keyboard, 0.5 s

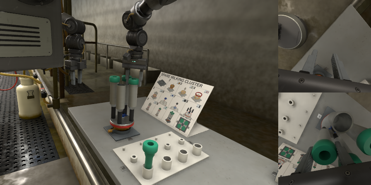R -11 199 822, 0 100 2, -98 -1 20, 50. L -327 245 944, 0 100 0, 45 0 89, 35. Base. Camera 460, 2 29 96, 100 -7 0

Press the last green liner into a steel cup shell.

R> r8 z14
